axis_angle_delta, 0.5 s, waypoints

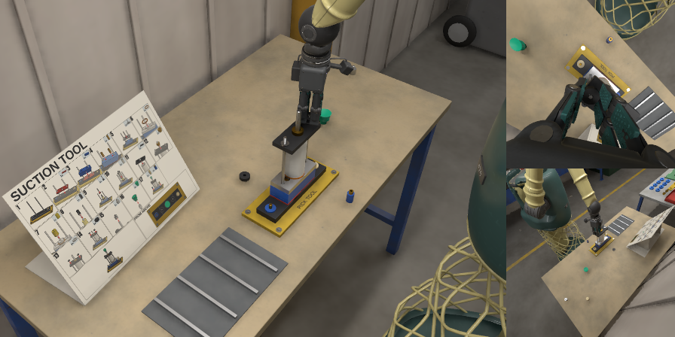R 555 -201 242, 1 0 -100, 6 100 1, 25. Base. Camera 521 848 1058, 11 -71 -69, -99 -16 1

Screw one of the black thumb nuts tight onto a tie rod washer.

position: 0.0 0.0 0.2; rotation: -0.09 -0.04 0.99 2.9; gripper: 3.4
base: 0.0 0.0 0.0
